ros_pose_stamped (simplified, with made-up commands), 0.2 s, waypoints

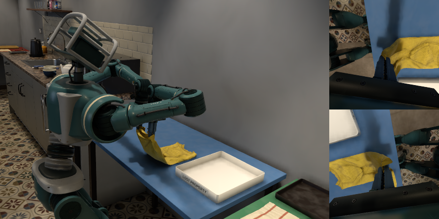R 318 -125 979, -7 0 -100, -100 3 7, 4. L 322 -12 980, -7 0 -100, 96 -29 -7, 4. Base. Camera -407 -1133 1507, 59 75 -31, 79 -60 5
right_pose: {position: {x: 0.3179, y: -0.1251, z: 0.9790}, orientation: {x: 0.697, y: -0.716, z: -0.023, w: 0.025}}
right_gripper: {position: 0.0039}
left_pose: {position: {x: 0.3223, y: -0.0117, z: 0.9796}, orientation: {x: -0.802, y: -0.596, z: 0.027, w: 0.022}}
left_gripper: {position: 0.0037}
base: {forward: 0.0000, left: 0.0000, turn_left: 0.000}

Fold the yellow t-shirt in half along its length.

right_pose: {position: {x: 0.3363, y: -0.1265, z: 0.9780}, orientation: {x: 0.698, y: -0.716, z: -0.022, w: 0.025}}
right_gripper: {position: 0.0033}
left_pose: {position: {x: 0.3398, y: -0.0133, z: 0.9796}, orientation: {x: -0.789, y: -0.614, z: 0.026, w: 0.026}}
left_gripper: {position: 0.0023}
base: {forward: 0.0000, left: -0.0001, turn_left: 0.000}
